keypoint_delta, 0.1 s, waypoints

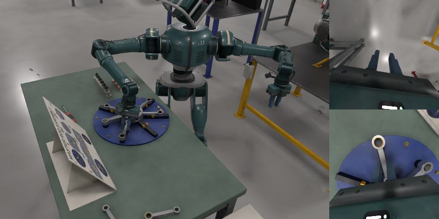R -156 900 1033, -12 98 -17, -98 -10 15, 14. L 607 815 1156, 0 100 0, 95 0 31, 28. Base. Camera 955, 3 60 80, 100 -4 0

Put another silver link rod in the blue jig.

R500500504487499502513501498 L501500501499500499499499499 B500500500
